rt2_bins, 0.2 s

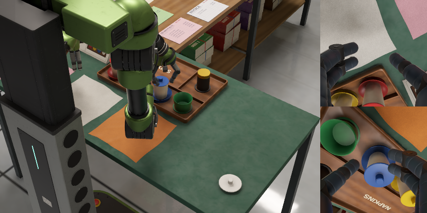R 439 -60 923, 0 1 -100, -70 71 1, 40, tips 0 -29 146, 12 28 147, -12 28 147. L 322 326 903, 0 0 -100, 58 81 0, 44, tips 0 31 146, 12 -30 147, -12 -30 147. Base. Camera -771 -979 2168, 58 45 -67, 61 -79 -1

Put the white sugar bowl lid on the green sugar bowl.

0 119 94 125 129 129 115 172 128 128 128 128 128 128 128 128 128 128 128 128 128 128 128 166 128 128 128 128 128 128 128 128 128 128 128 128
